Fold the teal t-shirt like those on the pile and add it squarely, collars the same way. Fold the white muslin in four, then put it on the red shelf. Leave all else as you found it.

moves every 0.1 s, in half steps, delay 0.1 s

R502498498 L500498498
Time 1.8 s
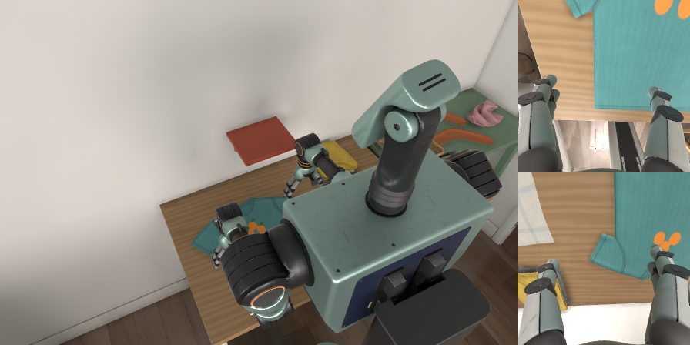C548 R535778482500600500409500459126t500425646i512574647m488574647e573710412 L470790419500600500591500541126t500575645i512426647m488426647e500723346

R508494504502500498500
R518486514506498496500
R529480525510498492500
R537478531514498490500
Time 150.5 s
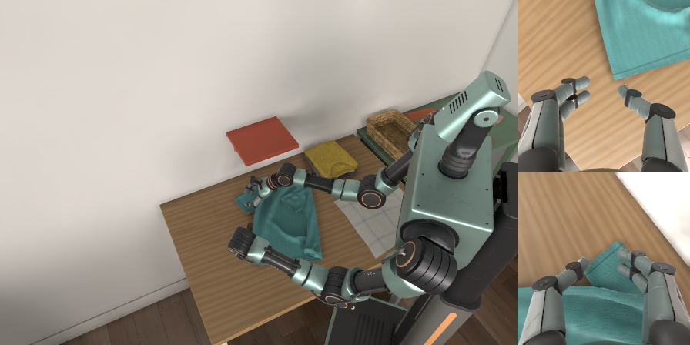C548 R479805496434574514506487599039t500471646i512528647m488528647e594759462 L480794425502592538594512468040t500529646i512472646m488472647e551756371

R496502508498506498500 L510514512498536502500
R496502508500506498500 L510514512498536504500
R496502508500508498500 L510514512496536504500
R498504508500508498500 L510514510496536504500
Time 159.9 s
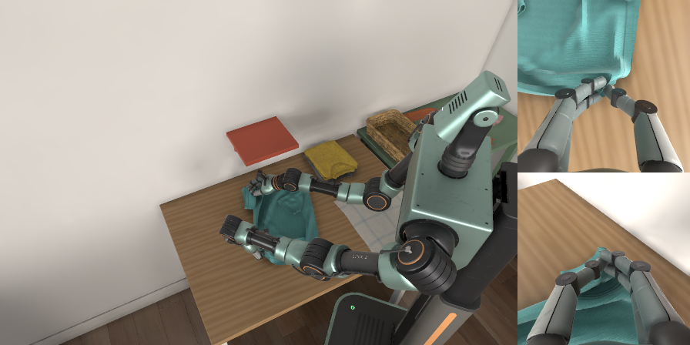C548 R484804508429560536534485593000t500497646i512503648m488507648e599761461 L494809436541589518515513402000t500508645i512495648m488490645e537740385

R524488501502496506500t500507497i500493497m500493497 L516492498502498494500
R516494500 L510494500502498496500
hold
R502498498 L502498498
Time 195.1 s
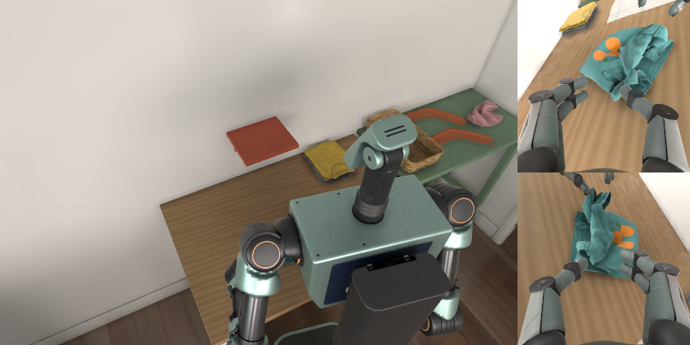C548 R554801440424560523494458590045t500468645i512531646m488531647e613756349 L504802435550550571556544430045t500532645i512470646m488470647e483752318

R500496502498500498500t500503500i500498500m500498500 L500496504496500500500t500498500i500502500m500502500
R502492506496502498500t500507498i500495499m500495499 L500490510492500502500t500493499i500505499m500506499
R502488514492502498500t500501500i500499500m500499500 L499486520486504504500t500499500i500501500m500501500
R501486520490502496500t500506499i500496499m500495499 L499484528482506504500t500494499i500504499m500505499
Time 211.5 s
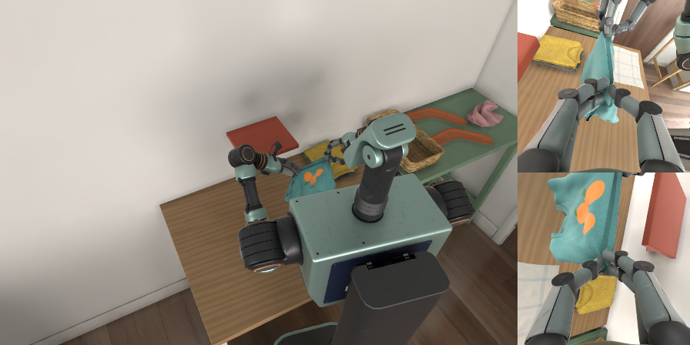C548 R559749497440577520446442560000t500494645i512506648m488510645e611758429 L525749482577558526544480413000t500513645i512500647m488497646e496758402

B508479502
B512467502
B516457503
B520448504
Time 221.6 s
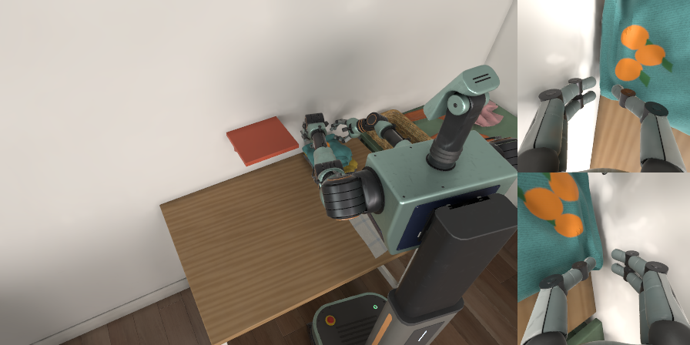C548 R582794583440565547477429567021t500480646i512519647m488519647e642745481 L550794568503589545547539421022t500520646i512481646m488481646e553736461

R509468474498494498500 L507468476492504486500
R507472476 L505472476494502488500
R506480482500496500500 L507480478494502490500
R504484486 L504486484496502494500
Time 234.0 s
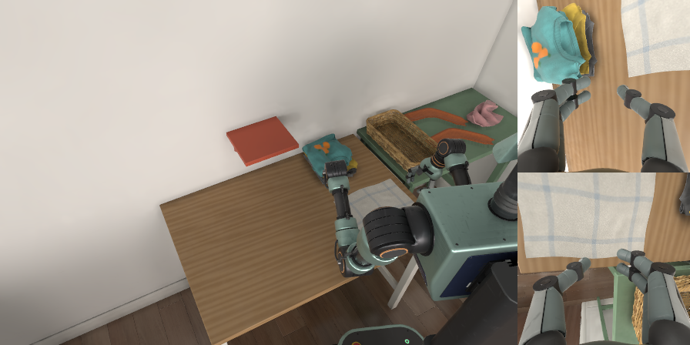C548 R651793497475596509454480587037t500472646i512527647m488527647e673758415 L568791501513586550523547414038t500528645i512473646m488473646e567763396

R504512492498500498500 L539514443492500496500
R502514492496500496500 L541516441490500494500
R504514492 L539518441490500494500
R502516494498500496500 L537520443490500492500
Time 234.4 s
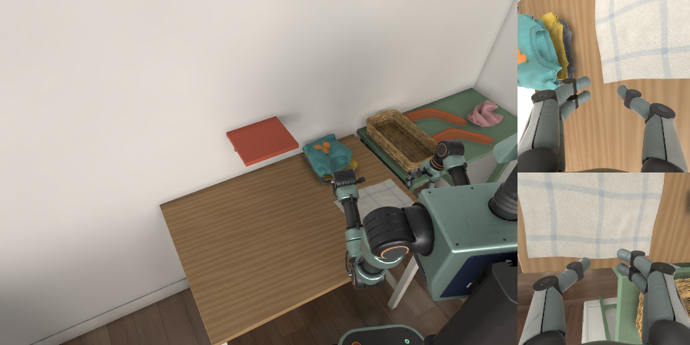C548 R651796496477597507454483587037t500472646i512527647m488527647e673759415 L577795489517588545525540412038t500528645i512473646m488473646e574765388

R502522492496502496500 L539524443488500490500
R502524492496502496500 L537526445488502488500
R502528494496500496500 L535532447486502486500
R502534494496500496500 L533538451484502484500
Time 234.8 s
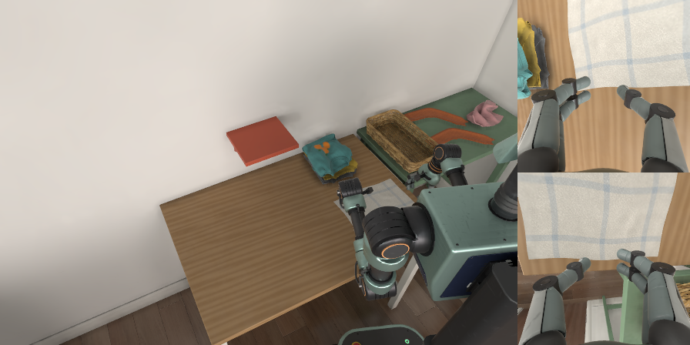C548 R652801495480598505454486588037t500472646i512527647m488527647e673759414 L585800477524590537527531409038t500528645i512473646m488473646e581766379

R502538494496500496500 L531542455484502486500
R502544496494500494500 L523546463484500490500
R500544496494500494500 L517546474484498492500
R500538498496500496500 L510540486486498498500
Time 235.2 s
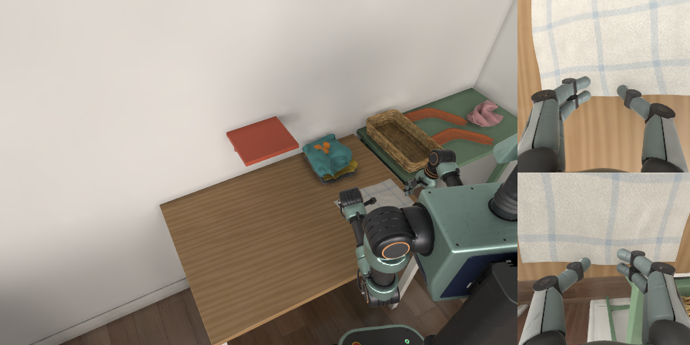C548 R652810494484599501454492588037t500472646i512527647m488527647e673759415 L591810468532591526529517406038t500528645i512473646m488473646e582766374

R500528498498500498500 L504528494490498502500
R500514498 L502514496
hold
R500498498
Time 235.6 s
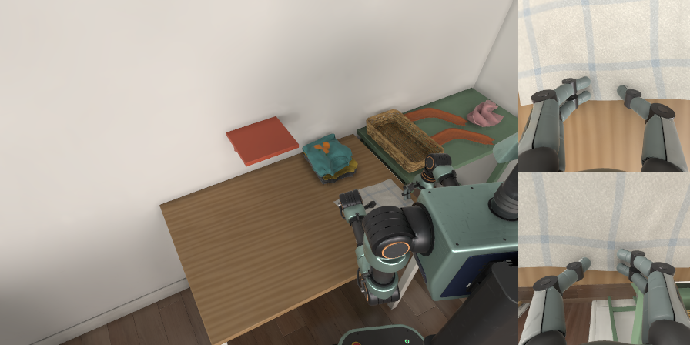C548 R652816494485599499453494588037t500472646i512527647m488527647e673758416 L592816467532592521530511405038t500528645i512473646m488473646e582766375

L500498498
hold
R500502502 L498502502
R500506504 L496504506
R498510506 L496508506
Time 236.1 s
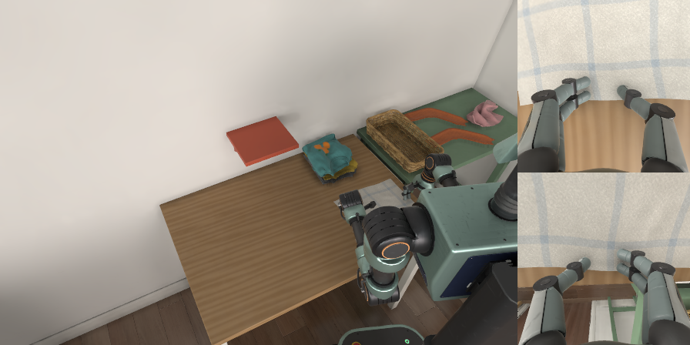C548 R652816494485599499453494588037t500472646i512527647m488527647e673758416 L592816467532592521530511405038t500528645i512473646m488473646e582766375

R498510506 L496508504
R498510504 L498508502
L498510502
L498508502
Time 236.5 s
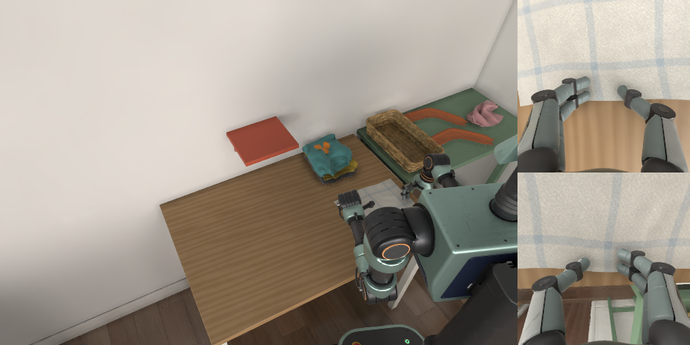C548 R652817495485599499454494588038t500471646i512527647m488527647e673757418 L591817468532592521530511405038t500528645i512473646m488473646e580766377

R500508502t500502500
R500506500 Lt500499501
R500506500502500500500 L498506500
Rt500503500
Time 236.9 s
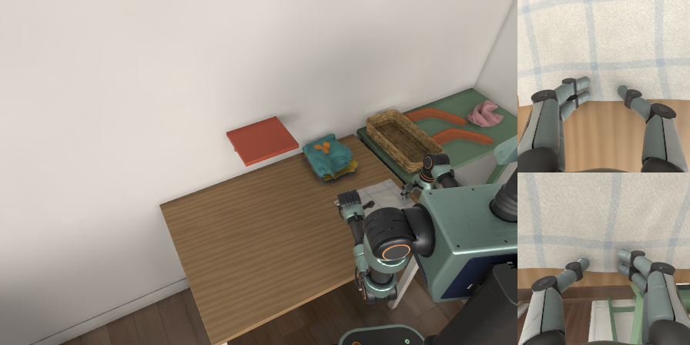C548 R652817495485599498454494588039t500471646i512527647m488527647e673757418 L591817468533592521530511405038t500528645i512473646m488473646e580766377

hold
hold
Rt500506500i500495500m500495500 Lt500494500i500504500m500504500
Rt500505500
Rt500505500i500495500m500494500
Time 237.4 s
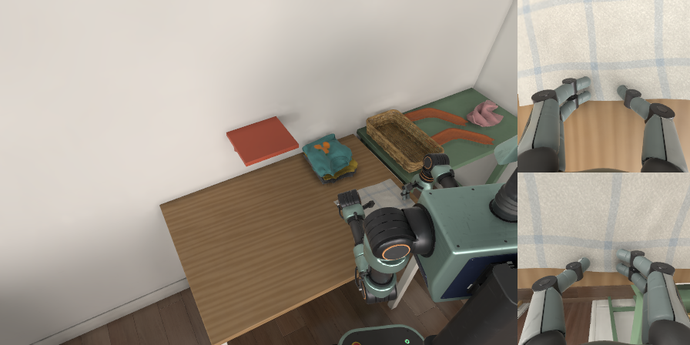C548 R652817495486599499454495588036t500472646i512525647m488525647e672757418 L591817468533592521530511405036t500527646i512475646m488475646e580766377

R500504500t500505500i500495500m500494500 L498506502t500494500i500504501m500504501
Rt500505500i500495500m500494500 Lt500494500i500504501m500504501
Rt500505500i500495500m500494500 Li500504500m500505500
Rt500506500i500495500m500494500 Lt500495500i500505500m500506500
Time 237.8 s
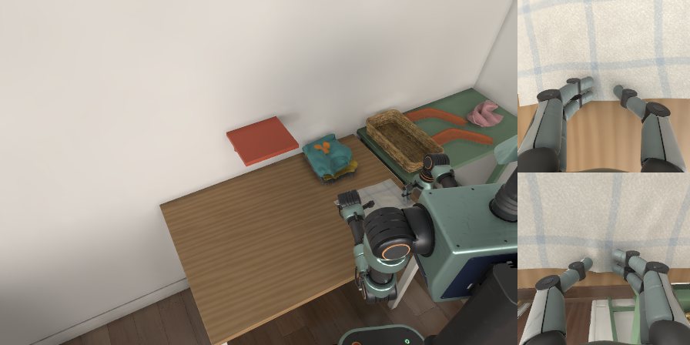C548 R652817496486599499454494588026t500476646i512519647m488518647e672757418 L591817468533592521530511405026t500522646i512479647m488479647e580766377

Ri500495500m500494500 Lt500495500i500506500m500506500
Rt500506500i500495500m500494500 Lt500495500m500506500
Rt500506500i500495500m500494500 Lt500495500i500505500m500506500
Rt500506500i500495500m500494500 L500506496t500495500i500506500m500506500
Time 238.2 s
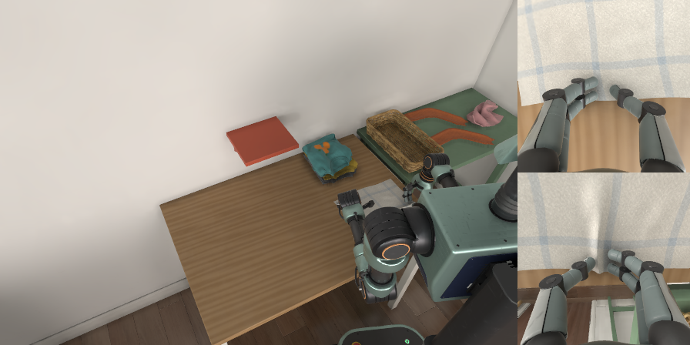C548 R652817496486599499454494588015t500480646i512514647m488512647e672757418 L591817469532592522530512405015t500517646i512485647m488484647e580766377

R498506498t500506500i500495500m500494500 Lt500495500i500506500m500506500
Rt500506500i500495500m500494500 Lt500495500i500506500m500506500
Rt500506500i500495500m500494500 L500508494t500495500i500506500m500507499
Rt500506500i500495500m500494500 Lt500495500i500506500m500508499
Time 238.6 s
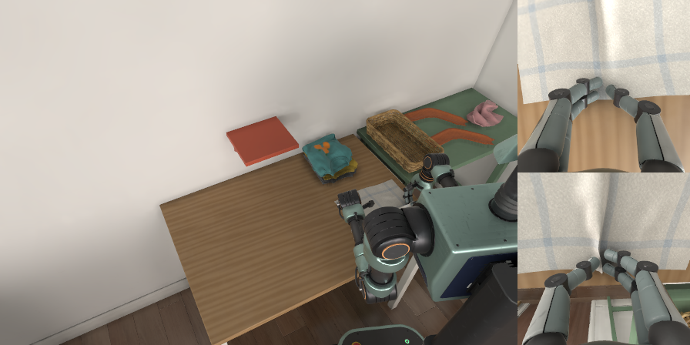C548 R652817496486599500454494588003t500487646i512508647m488505647e672757418 L591817469532592522530513405005t500511646i512491647m488486648e580766377

Rt500506500i500494500 Lt500495500m500508499
Rt500506500i500494500 Lt500496500m500508499
Rt500503499i500498499m500498499 Lt500495500i500505500m500509499
R500510496t500508497i500495498m500494498 Lt500495499i500505499m500509498
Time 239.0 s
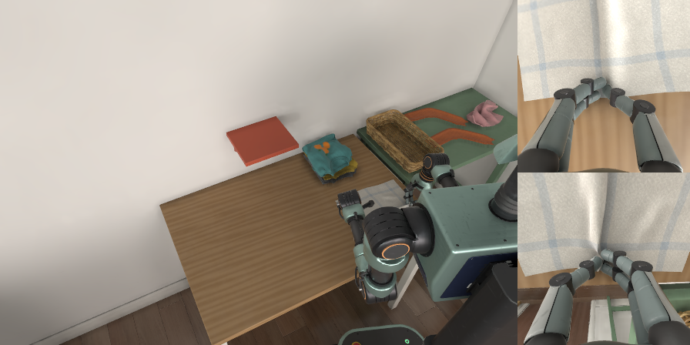C548 R652817496486599500454493588000t500489647i512504648m488503648e672757418 L591816469532592523530513405000t500506646i512495647m488488648e580766377

R500508496t500511495i500493496m500491496 Lm500510498
Rt500512495 Lm500510498
Lt500497499
Lm500509498
Lt500496498i500505498m500506497
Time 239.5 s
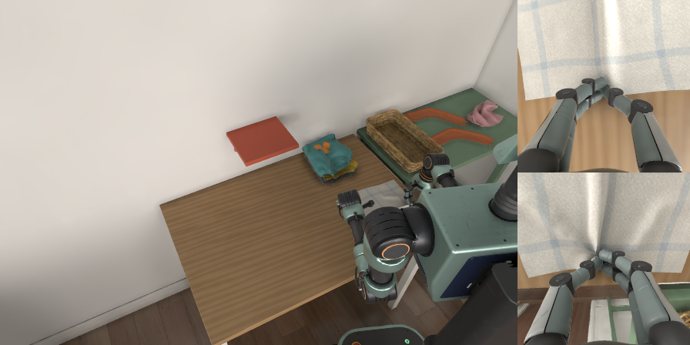C548 R652817496486599500454493588000t500490647i512502646m488503647e672757418 L591816469532592523530513406000t500504646i512496648m488491649e580766377

L502510492t500493496i500508496m500508496
Lt500491496i500510496m500509496
Lt500491496
Li500509496
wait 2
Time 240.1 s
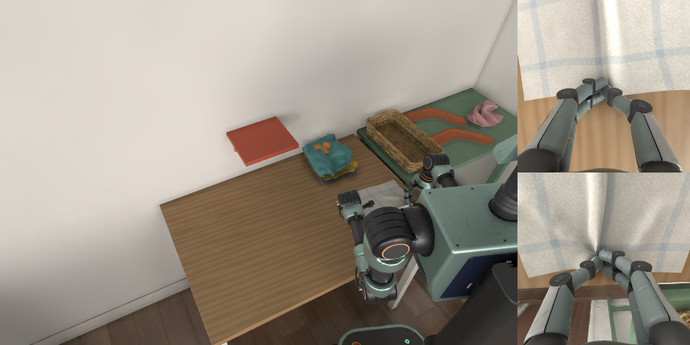C548 R652817496486599500454493588000t500490647i512502646m488503647e672757418 L591817469532592522530513405000t500502645i512497648m488494647e580766377

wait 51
R502506496496500506500t500512495i500493497m500490496 L502502494t500494497i500507497m500506498
R502504498494500512500t500515493i500492496m500488495 L502496494t500505500i500496499m500496500
R504502498490500518500i500491496 L502488496t500520500i500483499m500483500
R504500498489500522500 L504480498t500523500i500477499m500477500
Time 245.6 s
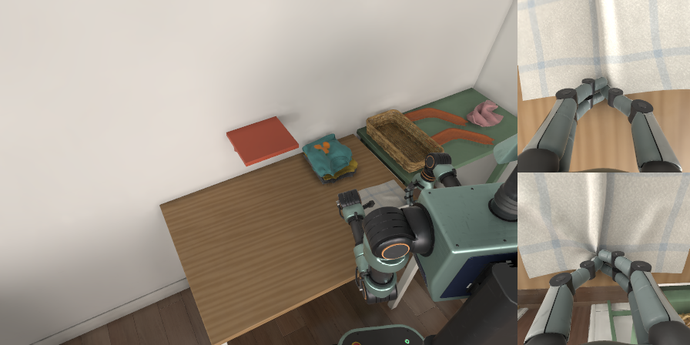C548 R652817496480598497454493589000t500490646i512501646m488502647e674757419 L591816468532592521530512405000t500505645i512496647m488494646e581766377

R502498496489500524500 L504478498t500523500i500477500m500480500
R502496496489500524500 L504478498
R502496498490500520500i500493497 L502482498
R502496498492500514500t500514494i500495498m500490496 L502484500
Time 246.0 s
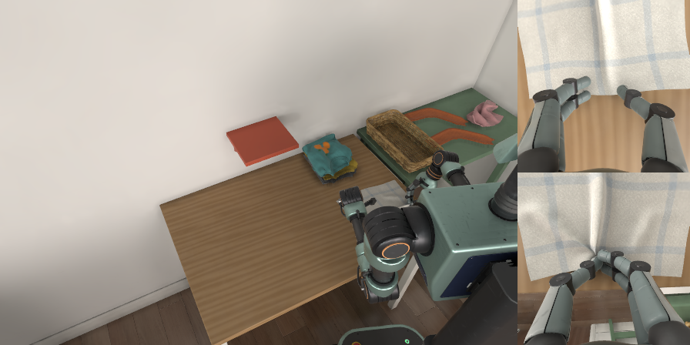C548 R652816496465593490455493589000t500490647i512500645m488502647e681756422 L592812468532592521530512405039t500529646i512473647m488472647e582766377

R500496498496500508500t500510496i500497499m500492497
R500498498t500509496i500498499m500493497 L500496498
hold
hold
hold
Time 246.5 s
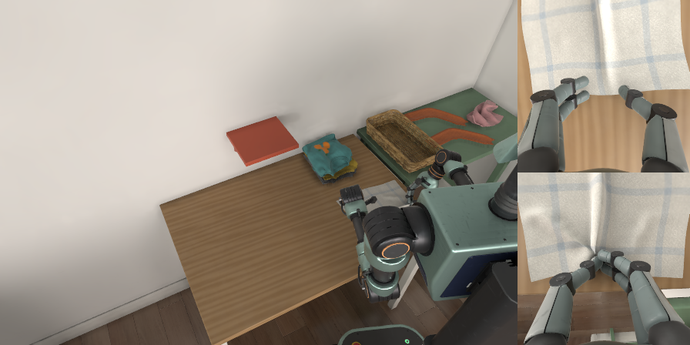C548 R652816496460591487456493589000t500490647i512500646m488502648e683755425 L592811468532592521530511405042t500530645i512471647m488471647e583766377

hold
hold
L498500498
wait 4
R496498498 L498500498 B500500498
R490498500500498500500 L492500496500498500500 B500500495
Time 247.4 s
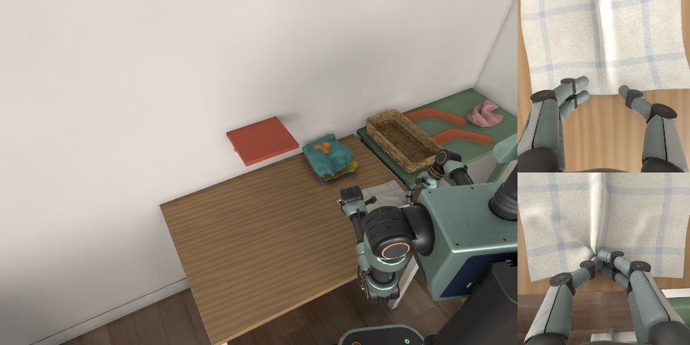C548 R652816496460591487456493589000t500490647i512500646m488503647e683755425 L592811468532592521530511405042t500530645i512471647m488471647e582766377

R482498502500496500500 L486498494500496500500 B500500492
R476498501500496500500 L482498492500496500500 B500500489
R472498501500494500500 L478498489500494500500 B500500485
R468498503500492500500 L474498487500492500500 B500500482
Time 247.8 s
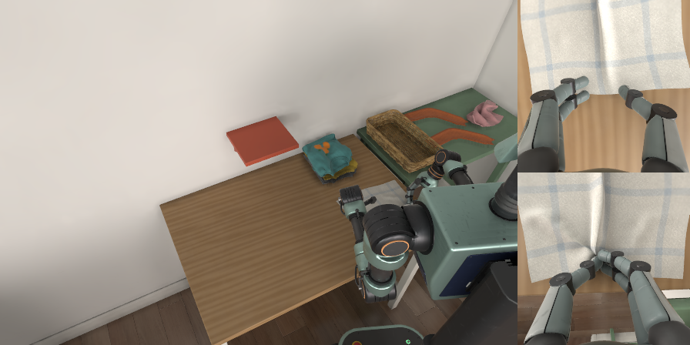C548 R652816496460591487456494589000t500490647i512500646m488503648e682754425 L592811468532592521530511405042t500530645i512471647m488471647e580766377

R464498505500492500500 L470498487500492500500 B500500480
R460498505500492500500 L468500487500492500500 B500500479
R458498503502492500500 L466498487500492498500 B500500478
R458498503502492500500 L466498485500492500500 B500500477
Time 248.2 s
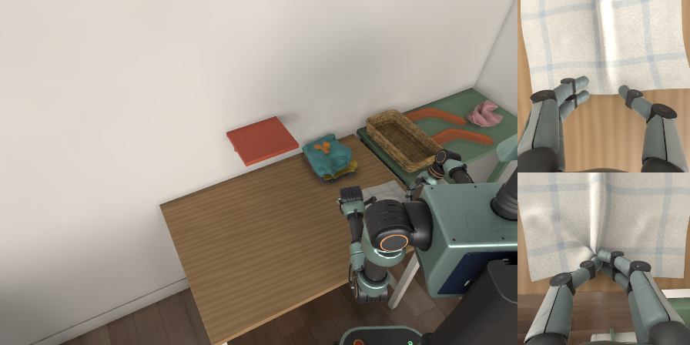C548 R652816496460591486455494589000t500490647i512500646m488503647e681751425 L592811468532592521530511405042t500530645i512471647m488471647e575767377

R460498503500492500500 L468498485502492500500 B500500478
R462498505500492500500 L470500487502492500500 B500500479
R466498505500492500500 L472500487500492500500 B500500481
R468498503500494502500 L476498489500492500500 B500500484
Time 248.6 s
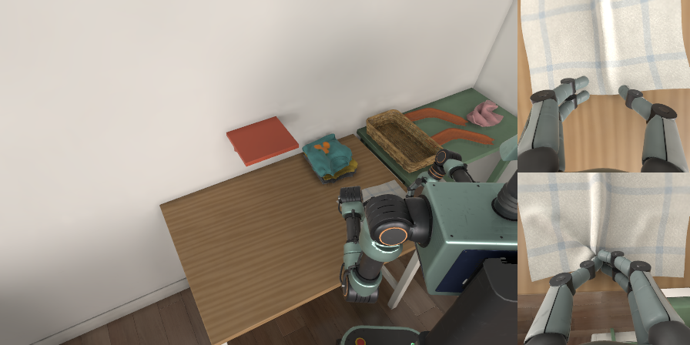C548 R652816496460591487456494589000t500490647i512500646m488503648e681747426 L592811468532592521529512405042t500530645i512471647m488471647e568767377

R474498501500496500500 L480498492500494500500 B500500486
R482498500500496500500 L484498492500496500500 B500500489
R488498500 L490498494 B500500493
B500500497
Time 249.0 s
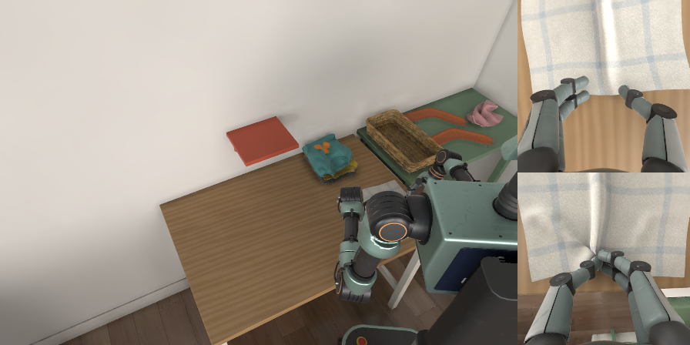C548 R652816496460591487456494590000t500490647i512500646m488503647e681744426 L592811468532592521530512405042t500530645i512471647m488471647e563766377

R498498498
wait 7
Rt500510496i500497499
hold
Rm500492497
Ri500496498
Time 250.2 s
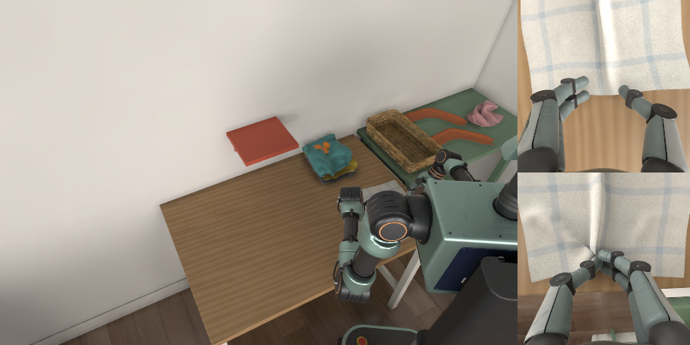C548 R652816496460591487456494590000t500490647i512500646m488503648e681744426 L592811468532592521529512405042t500530645i512471647m488471647e562766378

Rt500511495
Rt500509496i500497499m500493497 L502498498500500502500
L504498500496498506500
L508498502494494510500
L510500502492492512500
L510502502490492514500
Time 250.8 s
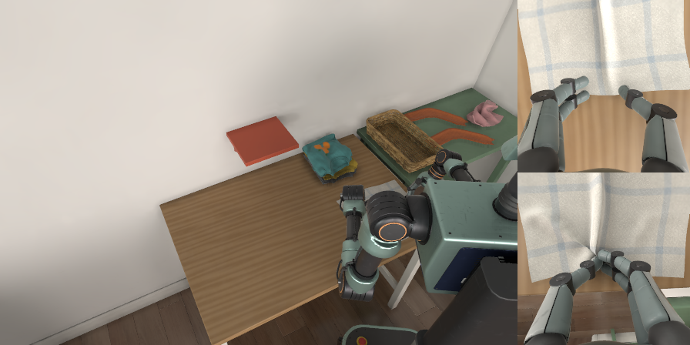C548 R652816496460591487456494590000t500490647i512500646m488503648e681744426 L593811469529594520531510405042t500530645i512471647m488471647e566767379

L510506502490492518500
L510510502490492518500
L510512502490492518500
L506514500490494516500
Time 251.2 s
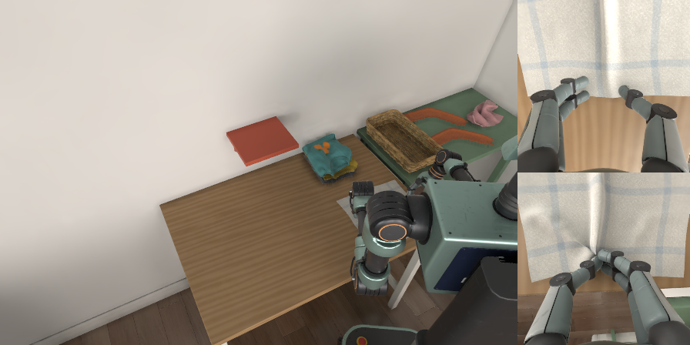C548 R652816496460591487456494590000t500490647i512500646m488503648e681744426 L595813470517598514536507407042t500530645i512471647m488471647e578767383

L504514500492494514500
L502512500494496510500
L502504500498498504500
hold
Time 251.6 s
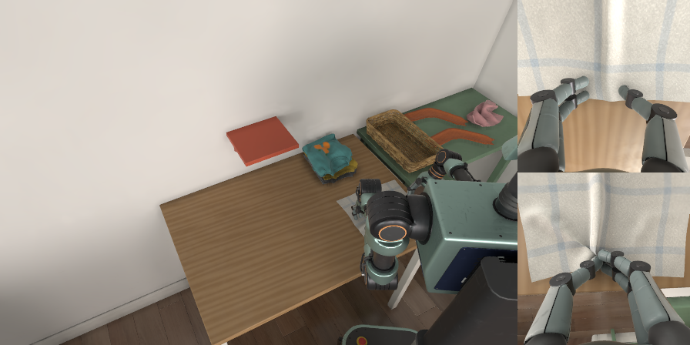C548 R652816496460591487456494590000t500490647i512501646m488503648e681744426 L595816470507599508539504408042t500530645i512471647m488471647e585766386

hold
hold
L500500498
L500502498
L500504498
